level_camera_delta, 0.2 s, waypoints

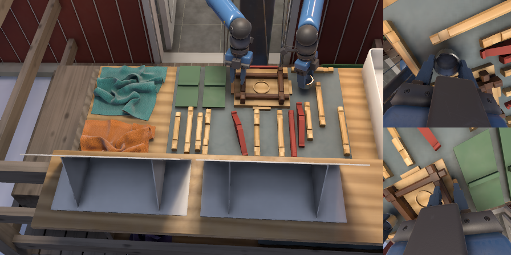R 92 1260 1088, -4 98 -22, -94 4 33, 29. L 363 1301 1105, 11 99 -9, -61 0 -79, 55. Base. Camera 1366, -6 82 57, 100 7 0

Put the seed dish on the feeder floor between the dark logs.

R479503484503527497494 L476469494500519500490 B500500500
